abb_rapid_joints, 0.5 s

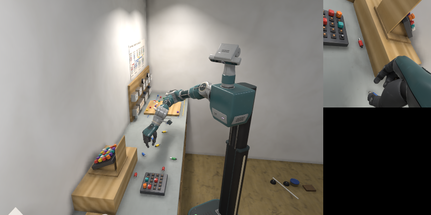R joints 35 64 -51 125 41 -64 43, 473 -183 102, 1 0 -100, 97 26 1, 12, tips 15 28 124, 16 66 126, 6 43 74, -10 40 66, -21 39 59. Torso joints 779. Base. Camera 907 940 866, -38 -84 -39, -91 42 0
MoveAbsJ [35.1,64.0,-50.6,125.1,41.0,-63.5,43.0], vmax, fine, tool0;
g_MoveTo 11.8;
Set_thumb [15.2,27.7,124.1];
Set_index [15.6,66.1,125.6];
Set_middle [6.3,43.1,73.8];
Set_ring [-10.0,40.0,65.9];
Set_little [-21.4,39.2,59.3];
Set_torso [778.7];
Set_base [0.0,0.0,0.0];

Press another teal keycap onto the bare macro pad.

MoveAbsJ [20.5,90.3,-47.7,133.7,34.6,-50.5,67.6], vmax, fine, tool0;
g_MoveTo 11.7;
Set_thumb [15.4,27.6,124.1];
Set_index [15.5,65.8,125.6];
Set_middle [6.2,43.2,74.1];
Set_ring [-10.0,39.7,65.8];
Set_little [-21.2,39.2,58.6];
Set_base [-0.1,-0.1,0.0];
